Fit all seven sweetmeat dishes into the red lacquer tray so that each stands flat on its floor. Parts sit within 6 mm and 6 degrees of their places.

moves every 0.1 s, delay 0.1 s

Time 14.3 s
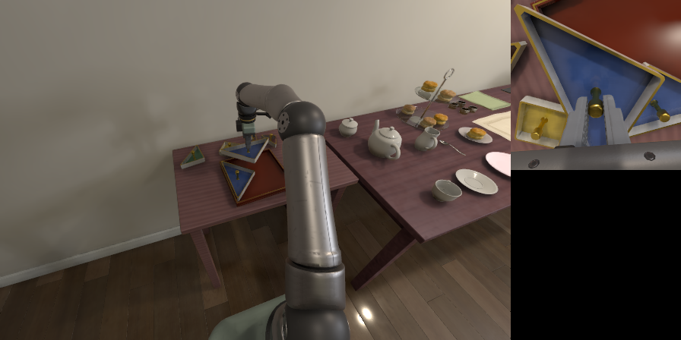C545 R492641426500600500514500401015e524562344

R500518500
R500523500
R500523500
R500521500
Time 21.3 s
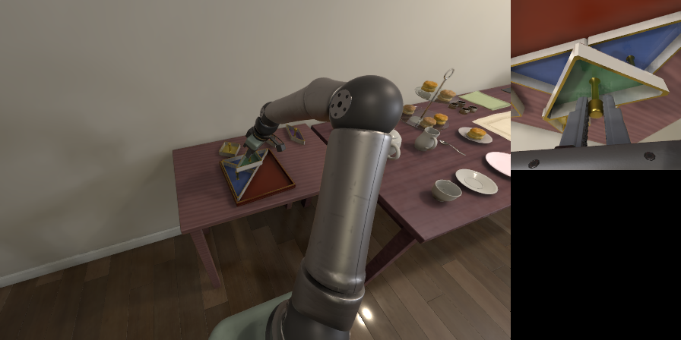C545 R496638408467591523444501417015e543540321

R549501481
R543502483500501500500
R537503486
R525505491500501500500
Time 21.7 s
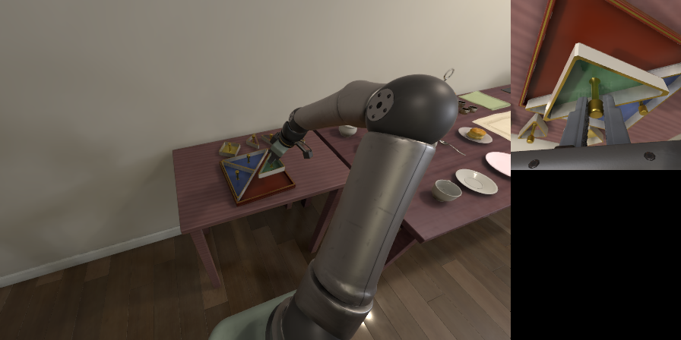C545 R515639401467591523443500418015e553537312

R513506495
R505504498
hold
hold
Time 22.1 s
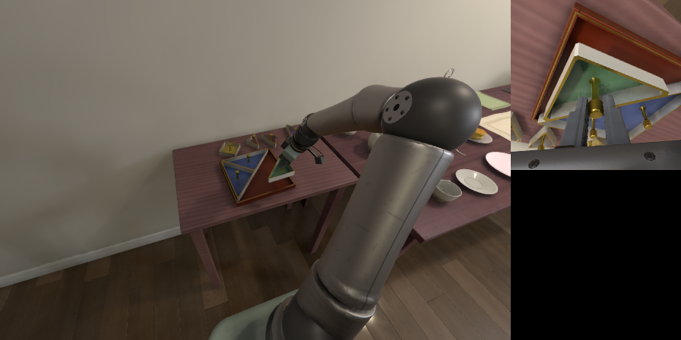C545 R525641397467591524442500419015e556537309

R500499500
R500501500
R500509500
R500517500
R500522500
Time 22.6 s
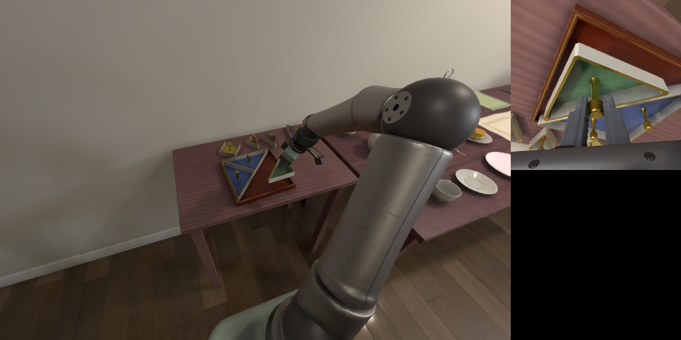C545 R525643397467591524442500419015e556537310

R500524500
R500522500
R500517500
R500512500
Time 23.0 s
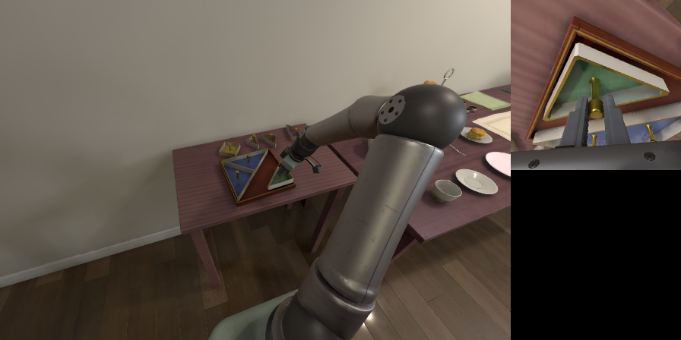C545 R525653397467591524442500419015e559541315

R500508500
hold
hold
R501500500
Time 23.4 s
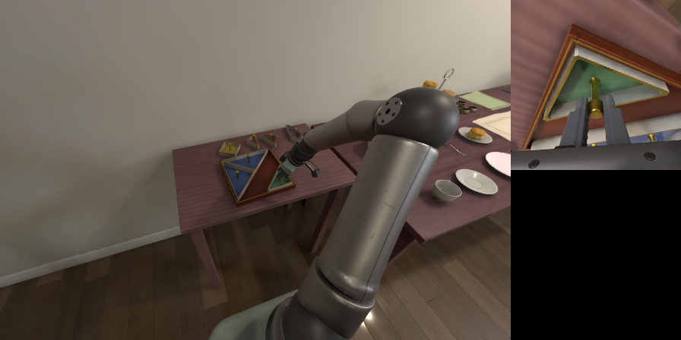C545 R525657398467591524442500419015e560543317

hold
hold
hold
R500500500500500500527
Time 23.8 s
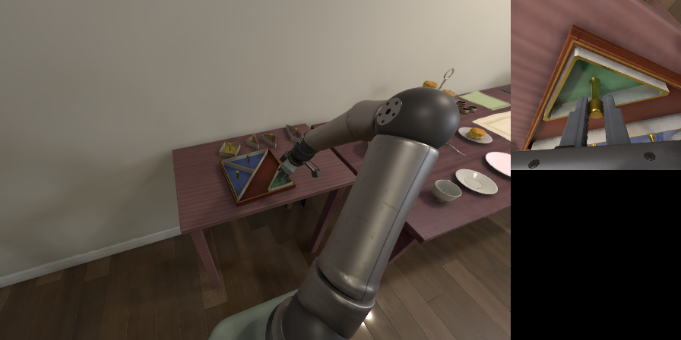C545 R525657398467591524442500419015e560543317

hold
hold
hold
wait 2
R500491500
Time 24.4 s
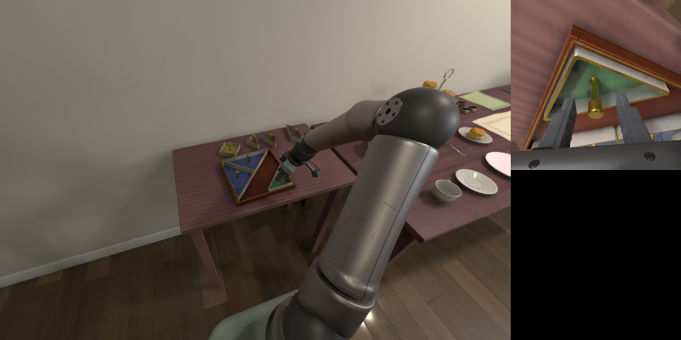C545 R525657398467591524442500419042e560543317

R499482502
R498476515500504500500
R497475531500509501500
R497483541501512501500
